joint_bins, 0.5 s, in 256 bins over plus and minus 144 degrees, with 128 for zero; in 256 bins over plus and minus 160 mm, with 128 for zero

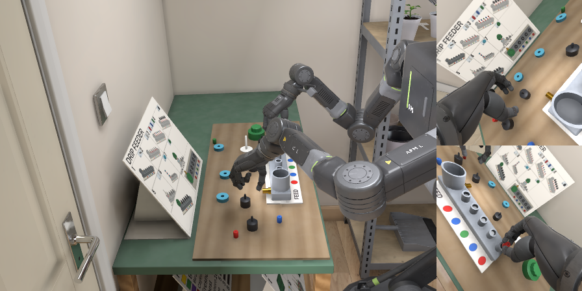R joints 16 22 14 120 39 -101 -15, 424 -306 100, 0 0 -100, 93 38 0, 5, tips 16 34 124, 24 53 125, 6 56 125, -10 43 56, -22 42 51. L joints 77 24 -85 95 47 -66 54, 533 8 101, 0 0 -100, -93 37 0, 38, tips 15 -20 125, 24 -73 126, 6 -73 126, -10 -40 66, -21 -39 60. Torso joints 298. Base. Camera 565 1095 843, 4 -87 -49, -100 -1 -7

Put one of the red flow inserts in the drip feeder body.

128 128 128 128 128 128 128 0 128 128 128 128 128 128 128 128 128 128 128 128 128 128 128 127 136 129 124 132 134 120 101 128 128 128 128 128 128 128 128 128 128 128 128 128 128 128 128 128 128 128
